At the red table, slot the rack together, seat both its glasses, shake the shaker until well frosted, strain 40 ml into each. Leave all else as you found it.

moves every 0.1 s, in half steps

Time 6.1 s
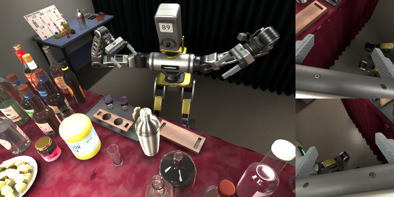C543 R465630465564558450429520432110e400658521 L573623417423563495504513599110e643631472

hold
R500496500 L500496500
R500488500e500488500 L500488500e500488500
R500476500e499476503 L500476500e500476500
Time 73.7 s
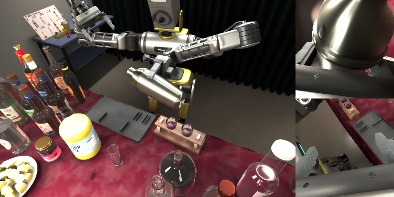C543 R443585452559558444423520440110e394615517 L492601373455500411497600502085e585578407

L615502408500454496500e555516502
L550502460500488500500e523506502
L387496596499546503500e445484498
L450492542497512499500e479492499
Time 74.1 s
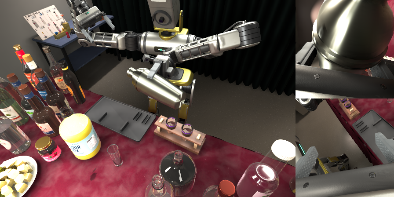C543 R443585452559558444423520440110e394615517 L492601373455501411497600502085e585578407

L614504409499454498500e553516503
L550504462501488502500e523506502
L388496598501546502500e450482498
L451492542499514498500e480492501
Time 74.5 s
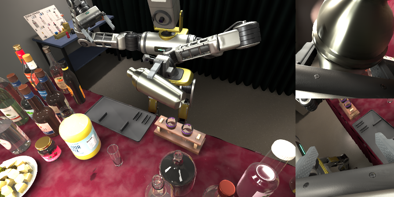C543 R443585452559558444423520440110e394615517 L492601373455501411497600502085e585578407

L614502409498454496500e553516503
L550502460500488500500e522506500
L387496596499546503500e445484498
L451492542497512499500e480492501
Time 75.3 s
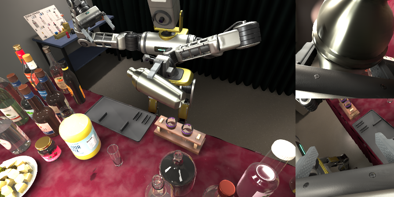C543 R443585452559558444423520440110e394615517 L492601373455500411497600502085e585578407

L615502408500454496500e553516503
L550502460500488500500e523506502
L387496596499546503500e445484498
L450494542499512498500e479492499
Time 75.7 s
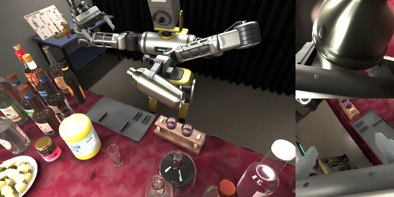C543 R443585452559558444423520440110e394615517 L492601373455500411497600502085e585578407

L614502409501454497500e553514503
L550502462501488502500e523506502
L388496598499546503500e445484498
L451494542497514499500e480492501
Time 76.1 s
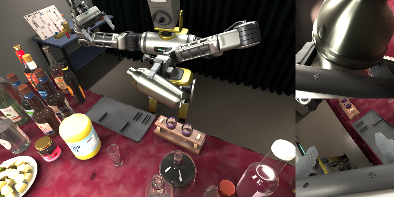C543 R443585452559558444423520440110e394615517 L492601373455500411497600502085e585578407

L615502408499454498500e553516503
L550502460501488502500e522508500
L368494612501554502500e435482499
L333488642497558499500
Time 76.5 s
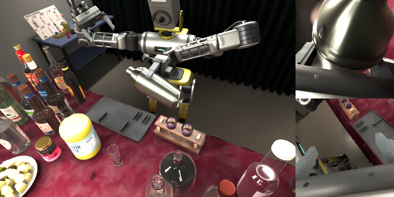C543 R443585452559558444423520440110e394615517 L488601376450501413497600503085e585578407

L425496565
hold
hold
hold
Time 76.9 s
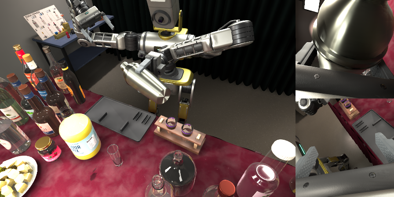C543 R443585452559558444423520440110e394615518 L485601379447500415497600502085e580577407

hold
L501498502
hold
L497496504
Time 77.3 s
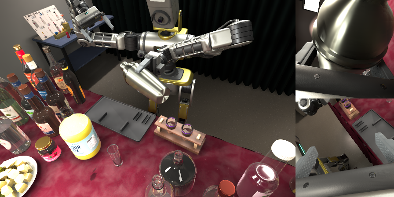C543 R443585452559558444423520440110e394615518 L485601379447501415497600502085e580577407

hold
hold
hold
L621504401500456500500e562512503
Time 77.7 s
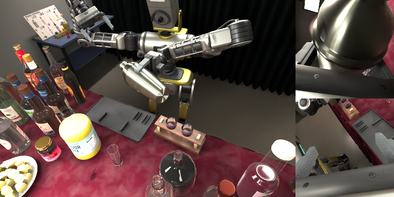C543 R442585452559558444423520440110e394615518 L486601378449500414497600502085e579577407

L701508337501426497500e598524505
L561502452500480500500e530508501
L380494601498544501500e441484498
L455494540497512499500e479492499
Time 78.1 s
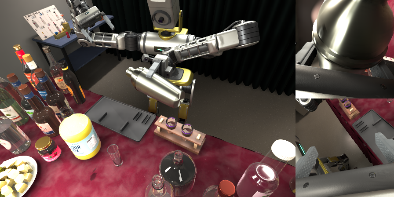C543 R442585452559558444423520440110e394615517 L491601374455500411497600502085e585578407

L621504405501454497500e555516504
L550502460501488502500e523506502
L385496597499546503500e445486498
L451494542497512499500e479492499
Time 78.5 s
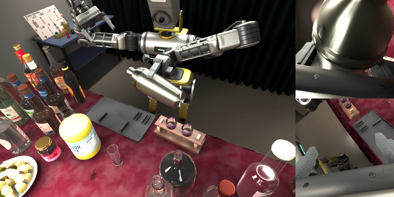C543 R443585452559558444423520440110e394615517 L492601374455500411497600502085e585578407

L617504407501454497500e553516503
L550502460501488502500e524506499
L387496596501546502500e445484498
L451494542499512498500e479492499
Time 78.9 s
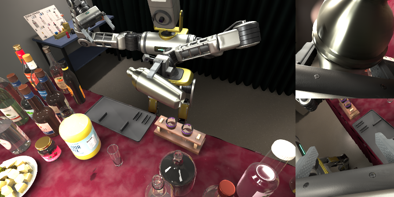C543 R443585452559558444423520440110e394615518 L492601374455501411497600502085e585578407

L615504408500454496500e554516505
L550502460500488500500e523506502
L387496596499546503500e445484498
L450492542497512499500e479492499
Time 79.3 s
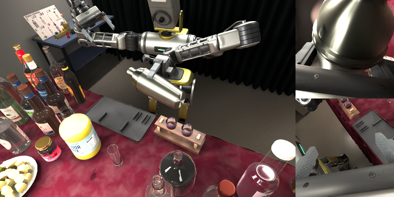C543 R443585452559558444423520440110e394615517 L492601373455501411497600502085e585578407

L615502411499454498500e553516503
L550502462501488502500e525506501
L388496595501546502500e445484498
L451494542499512498500e479492499
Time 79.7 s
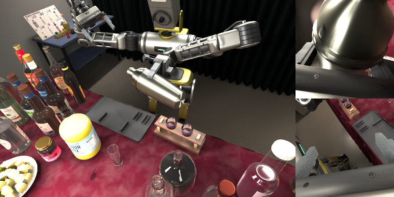C543 R443585452559558444423520440110e394615517 L492601373455501411497600502085e585578407

L614502409498454496500e553516503
L550502460500488500500e523506502
L387496596499546503500e445484498
L450492542497514499500e479492499
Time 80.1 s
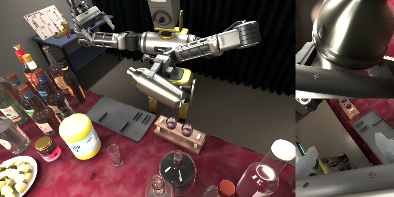C543 R443585452559558444423520440110e394615517 L492601373455500411497600502085e585578407

L614504409501456497500e554516505
L550502462501488502500e523506502
L389496597499546503500e445484498
L451492542497512499500e478492500
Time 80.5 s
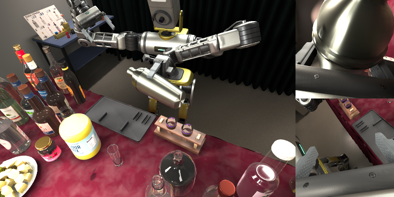C543 R443585452559558444423520440110e394615517 L492601373455500411497600502085e585578407

L615504408500454496500e553516503
L550504460500488500500e522506500
L387494596499546503500e445484498
L450492542499512498500e478492500
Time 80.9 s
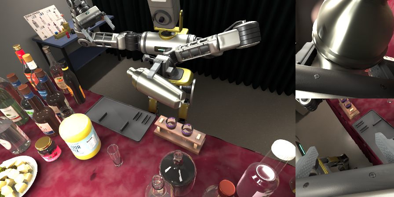C543 R443585452559558444423520440110e394615518 L492601373455500411497600502085e585578407

L614504409501454497500e554516505
L550502462501488502500e523506502
L389496597499546503500e445484498
L451492542497512499500e479492499
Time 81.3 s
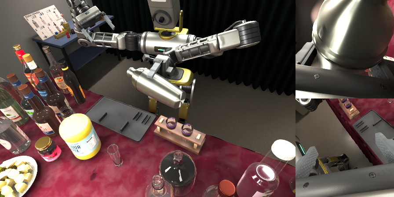C543 R443585452559558444423520440110e394615517 L492601373455500411497600502085e585578407

L615504408501454497500e553516503
L550502460501488502500e523506502
L387494596499546503500e445484498
L450492542497512499500e479492499
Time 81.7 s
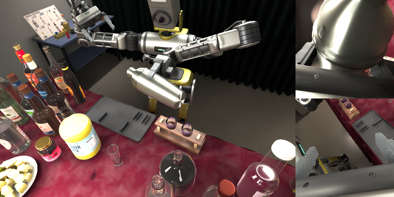C543 R443585452559558444423520440110e394615517 L492601373455500411497600502085e585578407

L615504408500454496500e553516503
L550504462500488500500e525506501
L388496598499546503500e445484498
L450492542497512499500e479492499
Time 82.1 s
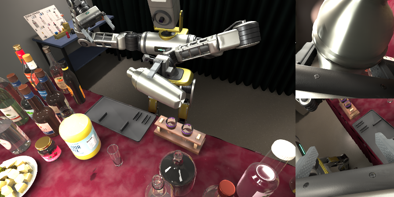C543 R443585452559558444423520440110e394615517 L492601374455500411497600502085e585578407

L615502406501454497500e554514505
L550504460501488502500e525506501
L388496598499546503500e447484497
L451492542499512498500e479492499
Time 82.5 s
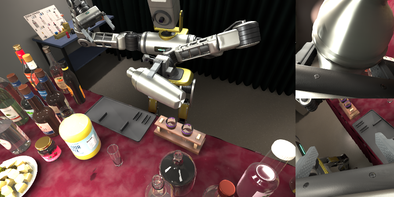C543 R443585452559558444423520440110e394615517 L492601373455500411497600502085e585578407

L615502408501454497500e555516504
L550504460500488500500e525506501
L368496612499554503500e437482498
L333488642496558500500
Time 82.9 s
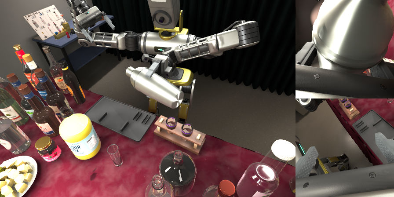C543 R443585452559558444423520440110e394615517 L488601376450500413497600502085e584578407

L427494565
L501500502500504500500
hold
L519498484500492500500
